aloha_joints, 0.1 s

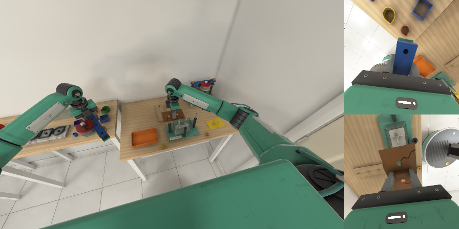R joints 57 28 -61 91 -119 102 142, 618 -143 1023, -1 0 -100, -100 -2 1, 43. L joints 62 46 -61 86 -110 96 65, 655 333 1054, 1 0 -100, 52 -86 0, 36. Torso joints 798. Base. Camera 134 -17 1586, 64 -16 -75, -24 -97 0
[1.084, 0.799, -1.064, 1.505, -1.927, 1.674, 1.142, 0.32, 1.000, 0.491, -1.062, 1.592, -2.072, 1.773, 2.475, 0.39, 0.798, 0.000, 0.000, 0.000]

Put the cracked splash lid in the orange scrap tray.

[1.087, 0.797, -1.063, 1.502, -1.919, 1.683, 1.141, 0.23, 1.018, 0.384, -1.087, 1.549, -2.096, 1.783, 2.537, 0.30, 0.798, 0.000, 0.000, 0.000]
